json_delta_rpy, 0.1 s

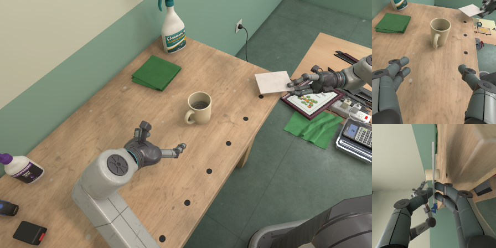R 606 39 46, 5 100 -3, 0 -3 -100, 0, tips 0 -9 145, 12 8 146, -12 7 147. L 430 510 135, 61 -44 -66, -59 -81 0, 98, tips 0 58 146, 12 -57 147, -12 -57 147. Camera 94 457 726, 54 -2 -84, -16 -99 -7

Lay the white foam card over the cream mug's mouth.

{"right": {"position": {"x": -2.6, "y": 14.9, "z": 15.7}, "rotation": {"roll": 0.1, "pitch": -0.1, "yaw": 0.2}}}
